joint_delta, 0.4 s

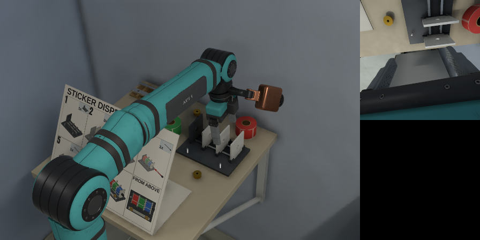R joints 12 -3 101 -6 80 86, 616 -137 977, 0 -10 -100, 99 -12 1, 96. Base. Camera -402 -466 1946, 69 32 -65, 38 -92 -5

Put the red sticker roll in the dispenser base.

R528534451583494778500 B500500500
